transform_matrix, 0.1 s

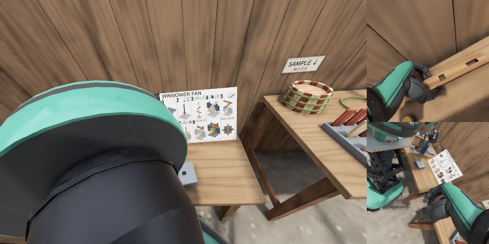R 399 -199 335, 0 0 -100, -23 97 0, 11, tips 15 34 124, 24 60 125, 7 60 125, -10 40 66, -21 39 60. L 329 802 16, 17 -10 -98, -51 -86 0, 42, tips 15 -18 124, 24 -75 125, 7 -76 125, -10 -40 66, -21 -39 60. Base. Head 60 41. Camera 82 73 596, 32 66 -68, 86 -50 -8
right matrix: -0.974 -0.227 -0.003 0.399 -0.227 0.974 -0.001 -0.199 0.003 0.000 -1.000 0.335; gripper: 0.011; thumb: 0.015 0.034 0.124; index: 0.024 0.060 0.125; middle: 0.007 0.060 0.125; ring: -0.010 0.040 0.066; little: -0.021 0.039 0.060
left matrix: 0.843 -0.511 0.168 0.329 -0.502 -0.860 -0.096 0.802 0.193 -0.004 -0.981 0.016; gripper: 0.042; thumb: 0.015 -0.018 0.124; index: 0.024 -0.075 0.125; middle: 0.007 -0.076 0.125; ring: -0.010 -0.040 0.066; little: -0.021 -0.039 0.060
base: 0.000 0.000 0.000
head: 1.046 0.707

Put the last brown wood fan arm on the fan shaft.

right matrix: -0.974 -0.227 -0.003 0.399 -0.227 0.974 -0.001 -0.199 0.003 -0.001 -1.000 0.335; thumb: 0.015 0.033 0.124; little: -0.021 0.038 0.060
left matrix: 0.843 -0.511 0.167 0.329 -0.501 -0.860 -0.099 0.802 0.194 0.000 -0.981 0.015; gripper: 0.026; thumb: 0.015 -0.025 0.124; index: 0.024 -0.068 0.125; middle: 0.007 -0.070 0.125; ring: -0.010 -0.041 0.067
head: 1.045 0.707
